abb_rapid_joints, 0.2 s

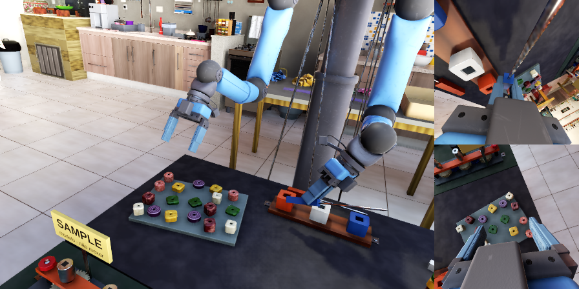R joints 0 17 99 0 -81 0, 651 -215 188, 58 0 -82, 0 -100 0, 94. L joints 5 6 99 29 -87 66, 538 151 103, 31 -46 -83, 85 -25 46, 17. Torso joints 698. Base. Camera 1190 279 536, -75 -50 -43, -58 81 6
T_ROB_R: MoveAbsJ [0.0,16.8,99.0,0.2,-80.6,0.1], vmax, fine, tool0;
T_ROB_R: g_MoveTo 94.0;
T_ROB_L: MoveAbsJ [5.4,5.8,98.8,28.9,-87.1,66.4], vmax, fine, tool0;
T_ROB_L: g_MoveTo 16.8;
Set_torso [698.5];
Set_base [0.0,0.0,0.0];

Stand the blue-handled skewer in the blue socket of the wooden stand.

T_ROB_L: MoveAbsJ [5.5,3.2,104.2,25.1,-87.2,59.6], vmax, fine, tool0;
T_ROB_L: g_MoveTo 0.5;
Set_base [-0.2,0.1,0.0];
